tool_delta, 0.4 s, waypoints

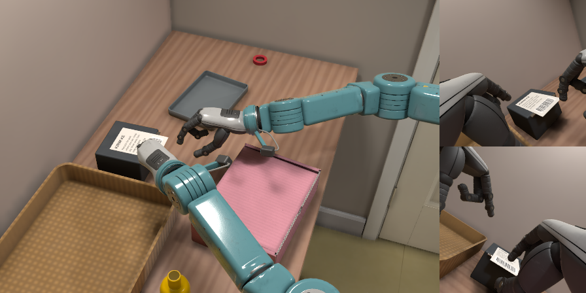R -52 852 884, -62 78 -8, -77 -59 24, 18, tips 15 24 124, 15 70 126, 6 43 74. L -111 819 791, -4 85 52, 73 38 -57, 71, tips 15 12 123, 16 -104 124, 6 -44 74. Base. Camera 960, 1 69 72, 100 -1 0

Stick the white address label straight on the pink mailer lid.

R483519541483496495495t500504499i500494499m501500500 L500500500500500500501t500500500i500498500m500499500 B500500500
